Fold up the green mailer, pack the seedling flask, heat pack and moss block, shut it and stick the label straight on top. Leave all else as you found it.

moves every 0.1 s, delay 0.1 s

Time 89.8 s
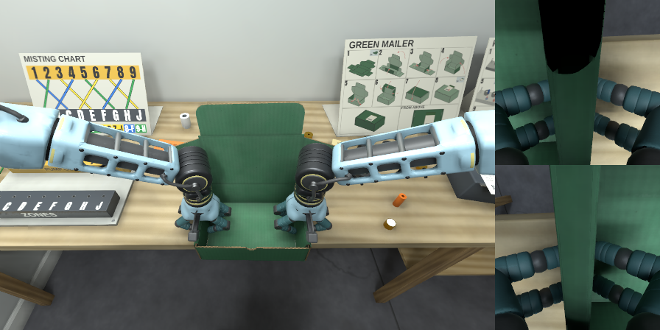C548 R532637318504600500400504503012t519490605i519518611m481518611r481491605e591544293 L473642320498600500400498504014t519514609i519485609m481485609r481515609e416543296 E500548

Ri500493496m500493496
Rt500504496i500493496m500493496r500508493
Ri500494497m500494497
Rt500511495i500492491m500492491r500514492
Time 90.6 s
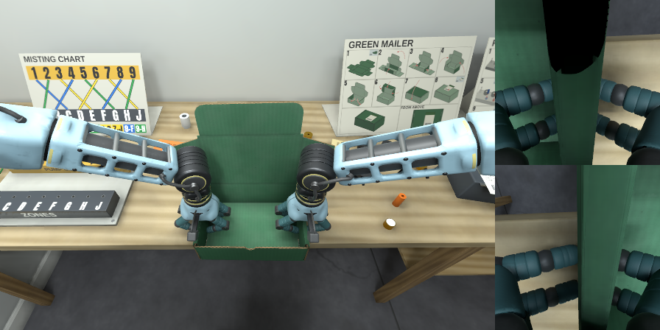C548 R533637318504600500400504503004t519495605i519516608m481516608r481496604e591544292 L473642320498600500400498504013t519514609i519485609m481486609r481515609e415544296 E500548

R495497499i500503501m500503501r500503498
Rt500501499i500504501m500504501 Li500503498
R496496499t500501500r500502499
R496496500t500500501i500501499m500501499r500501500
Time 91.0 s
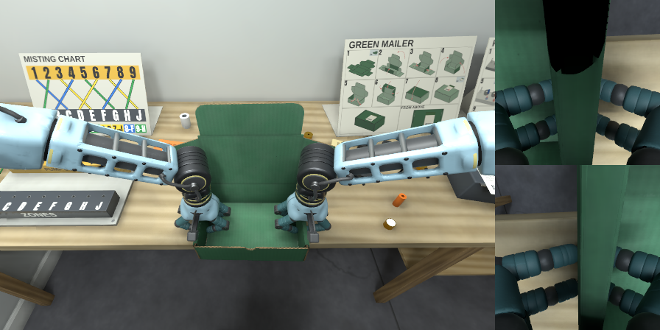C548 R533637318504600501400504503009t519494607i519520609m481520609r481494606e591543292 L473642320498600500400498504013t519514609i519486609m481486609r481515609e415544296 E500548

Rt500501500i500498498m500498498r500503499 Lm500501499
R497497500t500502498i500497497m500497497r500504497
Rt500505497i500496498m500496498r500507496
hold
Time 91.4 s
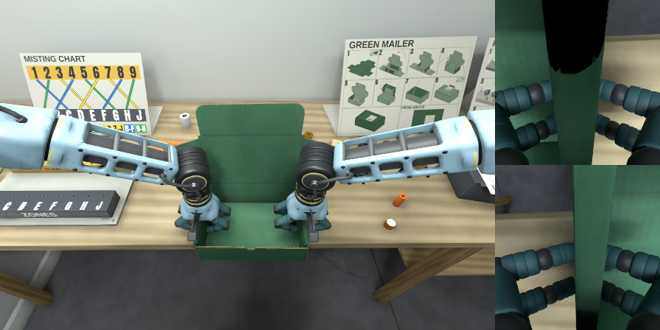C548 R532636318504600501400504503008t519493608i519518607m481518607r481493608e591543292 L473642320498600500400498504013t519514609i519486609m481485609r481515609e416544296 E500548

hold
R497504499t500502499i500500499m500500499r500503498
R496509499t500499500i500501500m500501500r500499500 Li500502498
R496512499t500497500i500503500m500503500r500497500
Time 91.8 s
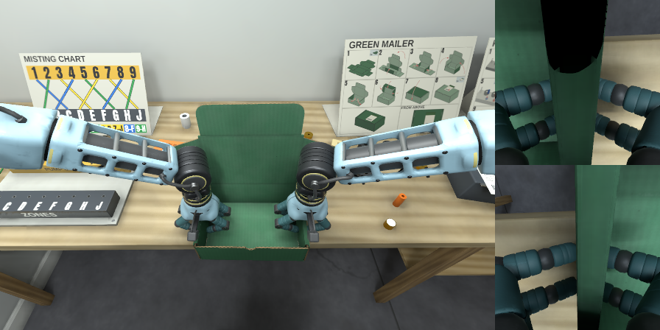C548 R532637318504600501400504503008t519493609i519517606m481517606r481493609e591544293 L473642320498600500400498504013t519514609i519486609m481485609r481515609e415544296 E500548

R496512500t500497499i500504500m500504500r500497499
R497511500i500501500m500500501
R498511499i500496500m500496500 Lm500499500
R498511499i500493500m500493500 Li500501499
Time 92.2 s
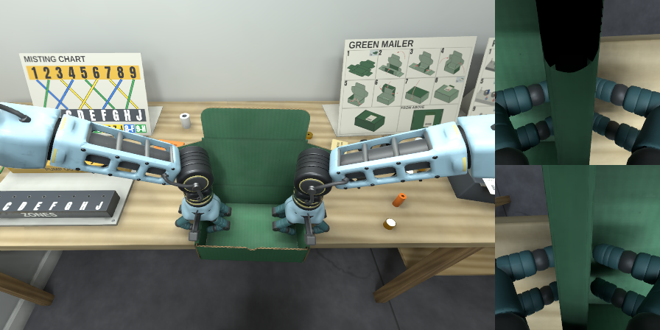C548 R532641318504600501400504503013t519489608i519519606m481518607r481489608e590546294 L473642320497600500400497504012t519514609i519486608m481486608r481515609e416544297 E500548

R498510499r500501500
hold
hold
hold
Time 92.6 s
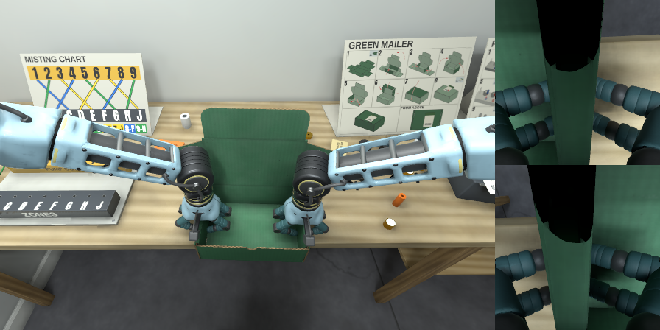C548 R532642318504600500400504503007t519489608i519513606m481513607r481489608e590546294 L473642321497600500400497504013t519514609i519486608m481485609r481515609e417544297 E500548

Rr500502500 Li500501500
hold
Rt500502500
Rt500499501i500498502m500497502r500499501 Lt500496500i500499500m500504500r500495500
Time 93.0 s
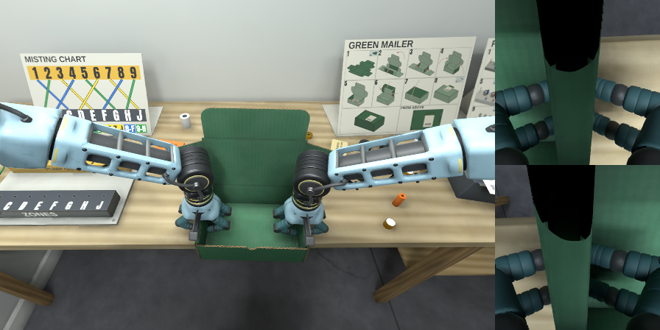C548 R532642319504600501400504503007t519489608i519513606m481513607r481489608e590546294 L473642321497600500400497504013t519514609i519486609m481485609r481515609e417544297 E500548

R499506499i500498503 L500503499
R499504499i500497502 L500502499t500496500m500504501r500496500
R499502499t500504498i500498498m500498498r500505497 L501500499t500499498i500504498m500503498r500498498
R499500499t500507495i500493494m500493494r500511493 L501499500t500497496i500509495m500507494r500495495
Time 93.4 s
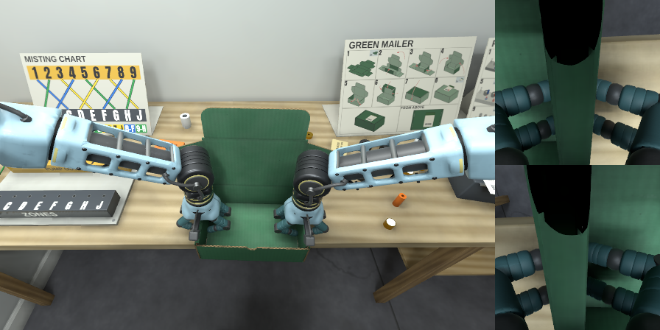C548 R532641318503600501400503503006t519488609i519511609m481511608r481488609e590546294 L473641320497600500400497504009t519510609i519485608m481487610r481510609e417543297 E500548

R499499499t500509494i500491492m500491492r500513491 L501498500t500496495i500512493m500510492r500492493
R498498500t500507496i500492494m500492494r500510493 L501496506t500497498i500508495m500508494r500494495
R498496502t500505496i500494495m500493495r500508494 L501495515t500497498i500507495r500493495
R499495508t500504497i500495496m500495496r500507495 L501496524
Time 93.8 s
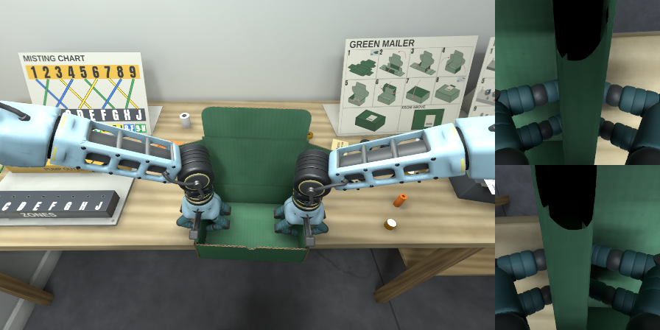C548 R532641318504600500400504503004t519491608i519511608m481510607r481490609e590546293 L474640323496600500400496504005t519510607i519489607m481489608r481509607e417543296 E500548

R499495517t500503497i500496496m500496497r500506495 L502498531r500494495
R500497526t500502498i500496497m500497497 L502500533i500505496
R500499532i500496497m500498498r500506496 L502501532
R500500532t500502499 L501503524
